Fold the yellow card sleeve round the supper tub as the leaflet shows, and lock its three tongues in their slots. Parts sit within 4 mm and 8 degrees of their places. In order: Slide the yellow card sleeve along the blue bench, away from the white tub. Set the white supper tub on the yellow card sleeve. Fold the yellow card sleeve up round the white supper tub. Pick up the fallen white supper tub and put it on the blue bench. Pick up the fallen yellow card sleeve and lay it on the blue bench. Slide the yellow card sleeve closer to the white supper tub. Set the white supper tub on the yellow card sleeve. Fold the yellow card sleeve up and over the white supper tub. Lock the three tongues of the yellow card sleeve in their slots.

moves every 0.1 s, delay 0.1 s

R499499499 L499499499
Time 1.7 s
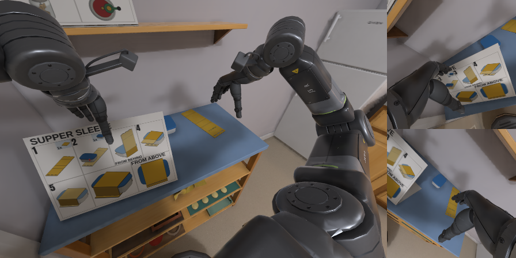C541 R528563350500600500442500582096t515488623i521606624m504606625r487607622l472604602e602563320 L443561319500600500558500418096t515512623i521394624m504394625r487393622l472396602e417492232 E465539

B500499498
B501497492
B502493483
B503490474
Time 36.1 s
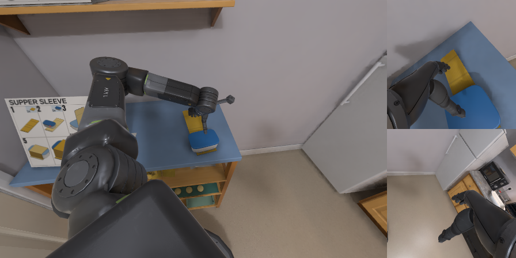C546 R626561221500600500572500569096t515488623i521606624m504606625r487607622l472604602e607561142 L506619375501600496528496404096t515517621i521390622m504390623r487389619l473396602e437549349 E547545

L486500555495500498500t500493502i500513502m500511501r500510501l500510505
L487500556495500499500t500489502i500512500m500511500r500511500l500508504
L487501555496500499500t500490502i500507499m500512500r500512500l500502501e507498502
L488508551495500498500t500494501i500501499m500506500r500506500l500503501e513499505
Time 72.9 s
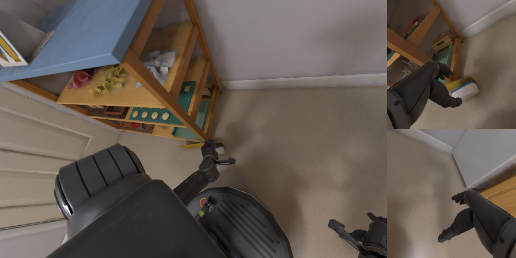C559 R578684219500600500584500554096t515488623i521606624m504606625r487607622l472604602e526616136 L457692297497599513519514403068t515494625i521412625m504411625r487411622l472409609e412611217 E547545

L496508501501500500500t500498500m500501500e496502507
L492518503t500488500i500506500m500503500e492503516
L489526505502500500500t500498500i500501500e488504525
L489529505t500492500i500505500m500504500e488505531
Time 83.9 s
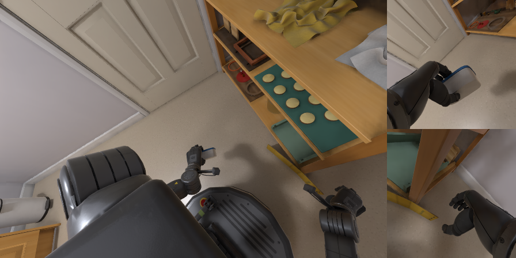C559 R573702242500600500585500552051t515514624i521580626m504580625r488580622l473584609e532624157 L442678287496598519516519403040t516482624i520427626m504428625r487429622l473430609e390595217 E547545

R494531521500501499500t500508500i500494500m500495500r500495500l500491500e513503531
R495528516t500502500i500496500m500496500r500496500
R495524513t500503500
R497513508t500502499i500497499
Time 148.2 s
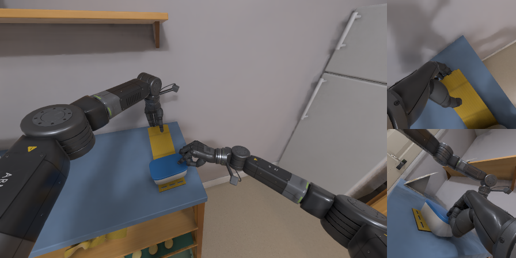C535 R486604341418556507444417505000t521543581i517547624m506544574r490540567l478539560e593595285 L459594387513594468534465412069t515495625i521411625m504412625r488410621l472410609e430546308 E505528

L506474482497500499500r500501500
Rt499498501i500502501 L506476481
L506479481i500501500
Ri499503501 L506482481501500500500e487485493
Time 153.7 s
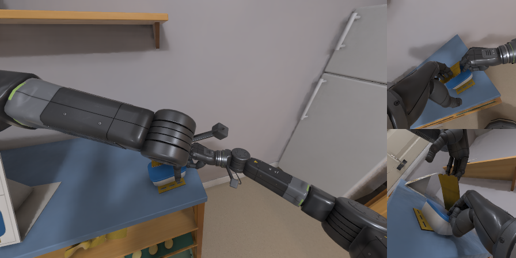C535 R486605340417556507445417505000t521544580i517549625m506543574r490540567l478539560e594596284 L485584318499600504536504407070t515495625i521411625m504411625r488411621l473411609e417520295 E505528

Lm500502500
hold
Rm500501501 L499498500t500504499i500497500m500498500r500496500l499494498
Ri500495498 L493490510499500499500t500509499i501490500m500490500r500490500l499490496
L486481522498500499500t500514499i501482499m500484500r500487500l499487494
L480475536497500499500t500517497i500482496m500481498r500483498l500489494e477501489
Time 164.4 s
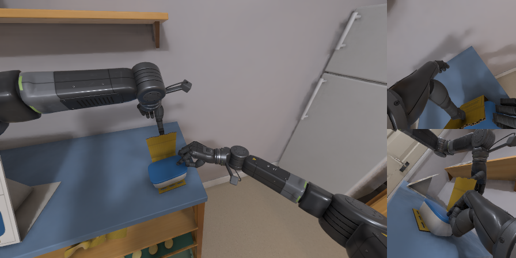C535 R485604340417556504444417503000t521544580i517547624m506544574r490540567l478539560e593595285 L467574357499600504540505408096t515522618i521384618m504384620r487383616l473388597e408525293 E505528

L514520466495500499500t500501500e500501501
Ri500501500 L512518472496500499500
L507511483497500499500
Rt500499501m500500501
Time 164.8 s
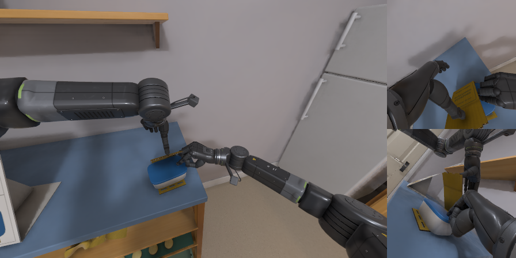C535 R486605340417556504444417503000t521544580i517548624m506544573r490540567l478539560e592595285 L472582345501600499540499408096t515521618i521384618m504384620r487383616l473388597e408526294 E505528

Lt501502499
L500499499
hold
R503499499
R512495501t500500501
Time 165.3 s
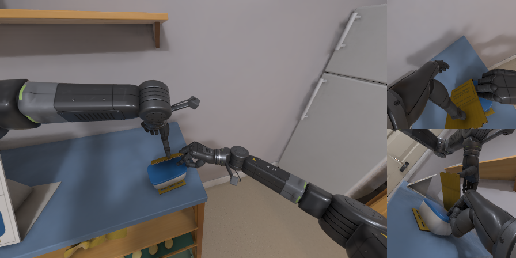C535 R486605340417556504444417503000t521543580i517547624m506543574r490540567l478539560e592595285 L472583344501600498540498408096t515522617i521384618m504384620r487383616l472388597e408526294 E505528

R525492504i499502501
R539490506t500501500i499502501
R548489505t500501499i500502501
R553486504i500501500
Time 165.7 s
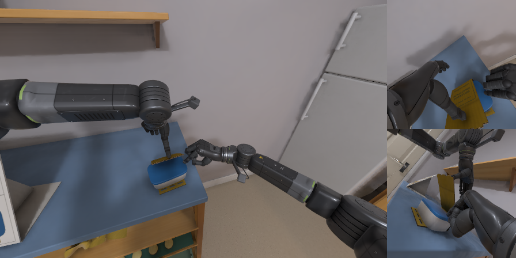C535 R492603341417556504444417503000t521543581i517546624m506544574r490540567l478539560e597593283 L472583344501600498540498408096t516523617i521384618m504384620r487383616l472388597e408526294 E505528

R550484503500499500500 Lt499500500
R542485503
R528490501
R513495500i500502501
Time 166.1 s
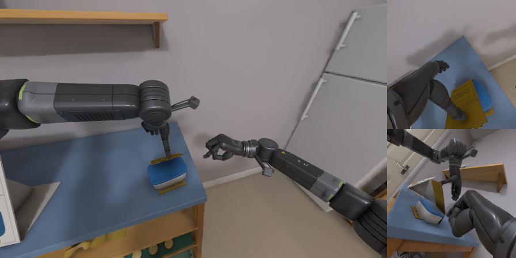C535 R511598343417556504444417503000t521544580i518546624m506544574r490540567l478539560e606589279 L472582344501600498540498408096t515523617i521384618m504384620r487383616l472388597e407526294 E505528

hold
hold
R499499499 Lt500499500
L500501498
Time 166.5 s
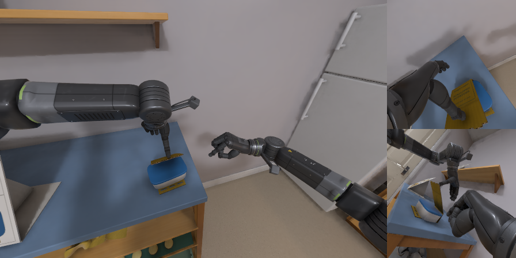C535 R516596343417556504444417503000t521544580i518547624m506544574r490540567l478539560e608588278 L472582344501600498540498408096t515523617i521384618m504384620r487383616l472388597e408526294 E505528

L502512493498500499500
L503525488495500498500
L503537486493500497500
L503541486493500497500e500516507
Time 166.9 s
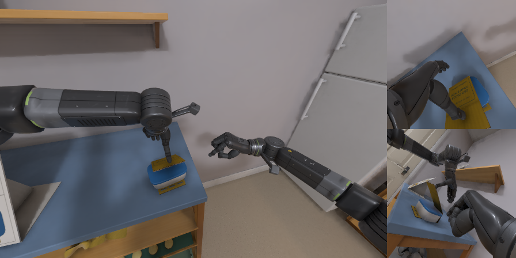C535 R516596344417556503444417503000t521544580i518548625m506544574r490540567l478539560e608588278 L473589341503600494540493409096t515522617i521384618m504384620r487383616l472388597e407528295 E505528

L503540488494499497500
L503534490496500498500
L504525491502500501500
L504517490508500503500
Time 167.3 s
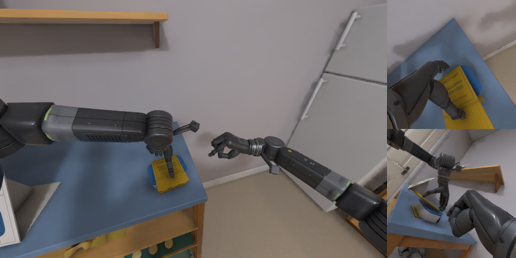C535 R516596343417556503444417503000t521544580i518548624m506544574r490540567l478539560e608588278 L475604337506599487540485409096t515522617i521384618m504384620r487383616l472388597e407535297 E505528

L503511491514500506500t500501500
L503509492516500507500
L501509494515500507500
L501510496512500505500
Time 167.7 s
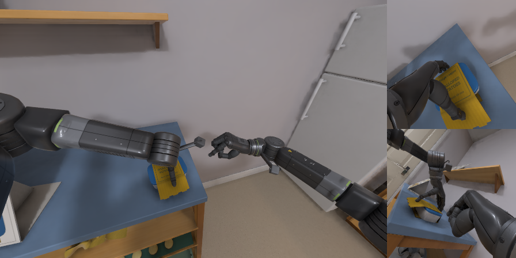C535 R516596344417556504444417503000t521544580i518548625m506544574r490540567l478539560e608588278 L476608335499600503540503409096t515523617i521384618m504384620r487383616l472388596e411536300 E505528

L499507499508500503500t500499500
hold
hold
Lt500499500
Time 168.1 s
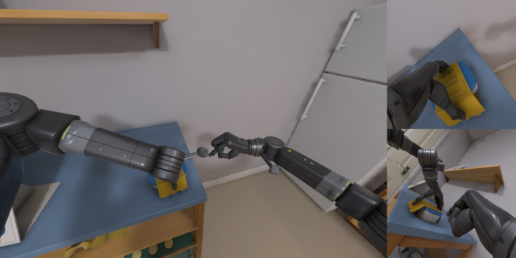C535 R516596344417556503444417503000t521544580i518548625m506544574r490540567l478539560e607588278 L476610335496599511540512409096t515523617i521384618m504384620r487383616l472388596e414537302 E505528

hold
L499500501500500501500i500503502m500502501r500505503l500503502
L498499502499500500500t500493503i500504502r500506504l500504503
L498498502498500500500
L498498502498499499500r500501500l499500500
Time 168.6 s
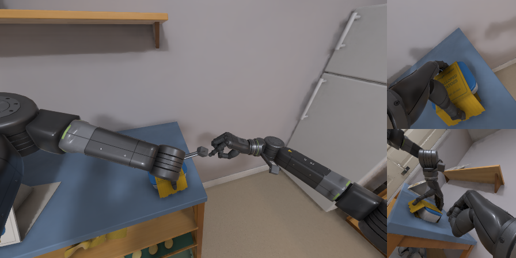C535 R516596344417556503444417503000t521544580i518548625m506544574r490540567l478539560e607588278 L476609335496599510540511409096t515522617i521384619m504385620r487386618l473392599e414537302 E505528

L498498502t500492503m500502500r500502501l499500500
Li500503501
L498499501500500500500r500502501
Li500505502r500504501
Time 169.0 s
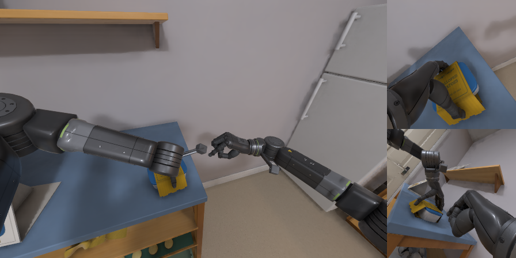C535 R516596344417556503444417503000t521544580i518548625m506544574r490540567l478539560e608588278 L476609335497600508540509409096t515520618i521385619m504386620r487386618l472394601e413537301 E505528

Lt499493502i500505502m500502501
Lt499492503i500506503m500503502
Lt499491503i500507503r500502501
Lt499490503i500508503m500504501l499499500
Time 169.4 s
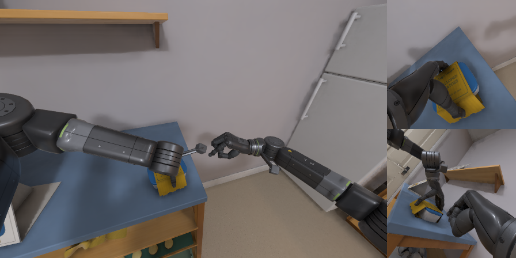C535 R516596344417556503444417503000t521544580i518548625m506544574r490540567l478539560e608588278 L475609336497600508540509409096t516519619i521386619m504387621r487387618l472394601e413537301 E505528

Lt499487503i500508503m500504501
Lt499487503i500509503m500505501r500503501l500501500
Lt499488503r500504501
Lt499488503i500510504m500505502
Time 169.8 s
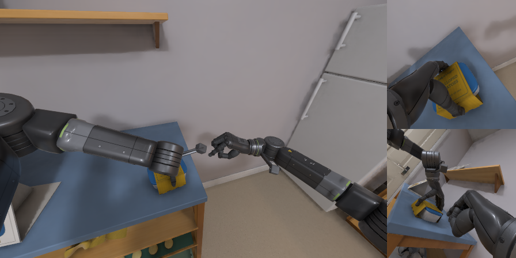C535 R516596344417556503444417503000t521544580i518548625m506544574r490540567l478539560e608588278 L475609336497600508540509409096t516515620i521387620m504388622r487388619l472394601e413537301 E505528

Lt499487503m500505501
Lt499486503m500505501r500502501
Lt499490503i500507503m500504501
Lt499495501i500505502m500502501r501500500
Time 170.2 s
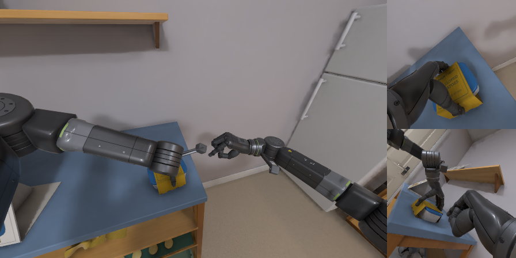C535 R516596344417556504444417503000t521544580i518548625m506544574r490540567l478539560e608588278 L475609336497600508540509409096t515515621i521388620m504389622r487389619l472395601e413537301 E505528

L499500500499500500500t499498500i500504501r500501500
L499500500498500499500t499499500i500503501m500501500e501498499
Lt499500499i500502501m500501500r500501500
Lt499500500
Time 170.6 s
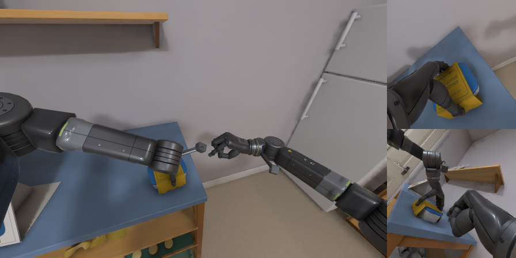C535 R516596344417556503444417503000t521544580i518548625m506544574r490540567l478539560e608588278 L475609336497600507540508409096t515516620i521388620m504389622r487389619l472395601e413536301 E505528

Li500503501r500499500
Lt499496502i500505502
hold
Lt500490503i500506503m500503501r500502501
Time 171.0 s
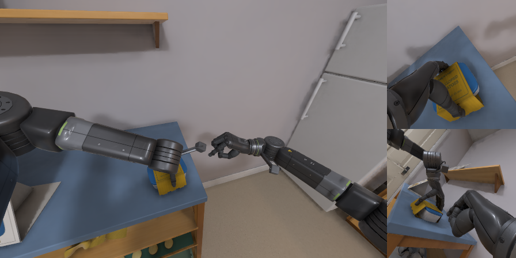C535 R516596343417556503444417503000t521544580i518548625m506544574r490540567l478539560e608588278 L475609336497600507541507409096t515519620i521388620m504389622r488388619l472395601e413536300 E505528

Lt500482504i499510503m500506501r500503501
L499499500t500481504i499511503r500503501
Li499512504m500507502r500504501l500501501
hold
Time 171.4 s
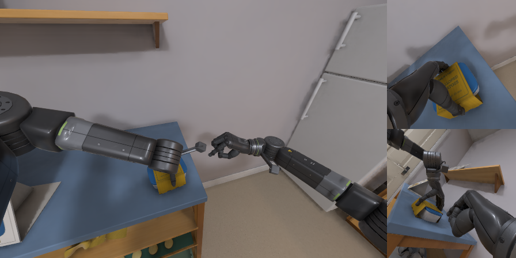C535 R516596343417556503444417503000t521544580i518548625m506544574r490540567l478539560e608588278 L475609336497600507540507409096t515515621i521389621m504390622r488389619l472395601e413536301 E505528

Lt499481504i500512504m500507502
Lt499483504i500511504
Lt499485503i500510503m501506501r500502501
Lt499488503i500507503m501505501
Lt499492502i500505502m501503501
L499500500499500500500t499494502i500504502m500503501
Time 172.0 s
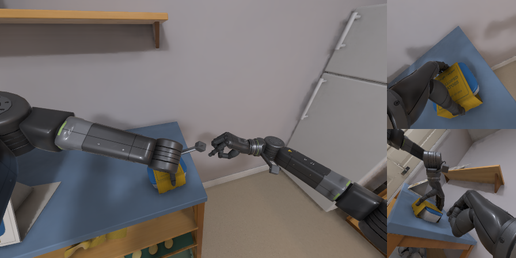C535 R516596344417556503444417503000t521544580i518548625m506544574r490540567l478539560e608588278 L475609336497600507540507409096t515515621i521390621m504391623r487390620l472396602e413536300 E505528

L499499500t499495501i500504501m500502500
L499499500498500499500t499497500i500503501m500502500
Lt499498500i500502501m500501500r500501500
hold
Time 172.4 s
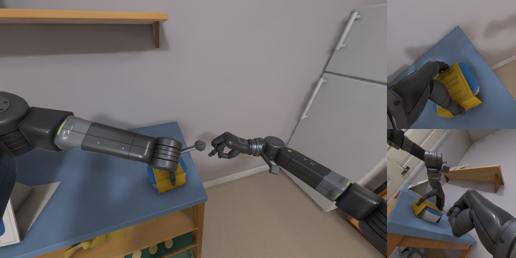C535 R516596344417556503444417503000t521544580i518548624m506544574r490540567l478539560e608588278 L475608336498600505540506409096t516515621i521389621m504390623r487390620l472396602e412536300 E505528

L500499499t499496501i500505502m500503501
Lt499493502i500507502
Li500506502
Lm500504501
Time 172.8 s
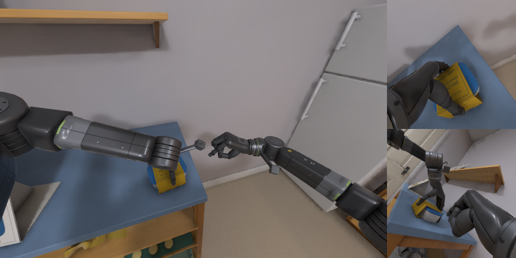C535 R516596343417556503444417503000t521544580i518548625m506544574r490540567l478539560e608588278 L475608336498600505540505409096t515515621i521389621m504390623r487390620l472396602e412536300 E505528

Lt499495501r500502501
Lt499490502i500508503m500505501r501503501
L499499500499500500500t499481503i499513504m500508501r501505502
Lt499480503i499514504r501506502
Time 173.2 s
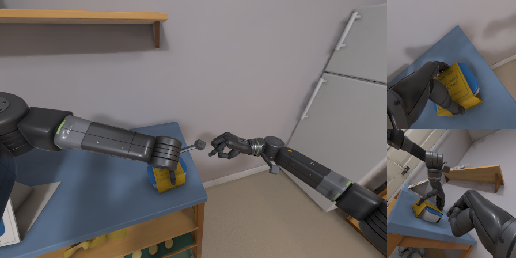C535 R516596343417556503444417503000t521544580i518548625m506544574r490540567l478539560e608588278 L475608336498600505540505409096t515514622i521389621m504390623r487390620l472396602e412536300 E505528

L499499500499500499500t499482503m500509502r500506502l500501501
Li500514504r500507502
Lm500509502
Lt498484503
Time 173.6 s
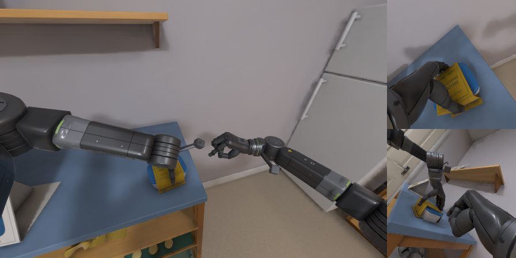C535 R516596343417556503444417503000t521544580i518548625m506544574r490540567l478539560e608588278 L475608336499600504540504409096t516511622i520390621m504391623r488391620l472396603e411536300 E505528

hold
Lt498485503i500512504
Lt498486503m501508502
Lt498487502i500511503m501507501
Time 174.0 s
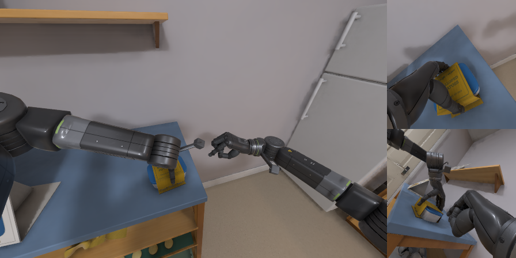C535 R516596343417556503444417503000t521544580i518548624m506544574r490540567l478539560e608588278 L475608336499600504540504409096t515512622i521390621m504391624r488391620l472397603e411536300 E505528

Lt498488502i500510503
Lt498490502i500508503m500506501
L500501499501500501500i500510504m500507501
L500501499502500501500
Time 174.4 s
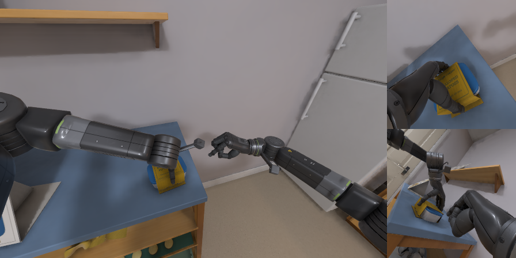C535 R516596343417556503444417503000t521544580i518548625m506544574r490540567l478539560e608588278 L475608336499600504540504409096t515512622i521389621m504390623r488391620l472397603e411536300 E505528

L500502499503500501500t498492501i500508503m500505501r500506502
L500502499503500501500t499495501i500506502m500504501r500504501
L500502498t499498500i500505502m500503501r500503501
L500502498502500501500t499496501i500508503m501504501r500504501
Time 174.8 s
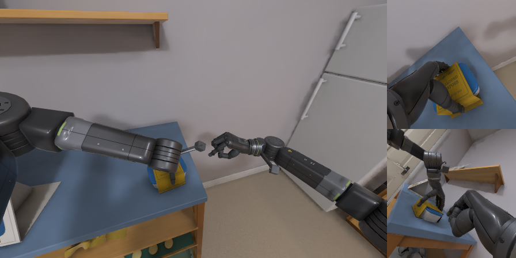C535 R516596344417556503444417503000t521544580i518548624m506544574r490540567l478539560e608588278 L475608337497600507540508409096t515512622i521388621m504390624r487391620l472397603e412536300 E505528

L500503498502500501500t499494501m501505501
hold
hold
L500502499501500501500
hold
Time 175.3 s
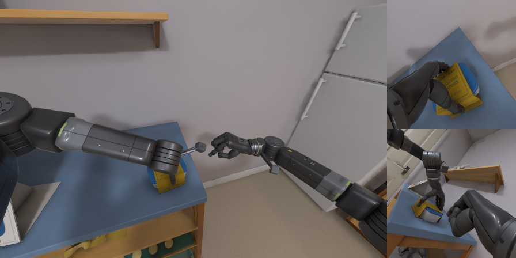C535 R516596344417556503444417503000t521544580i518548625m506544574r490540567l478539560e608588278 L475608337497600508540509409096t515513622i521389621m504391624r487391620l472397603e413536301 E505528

L500503499502500501500
L500503499503500502500
L500504499504500502500
L499505499505500503500
L499505499505500503500
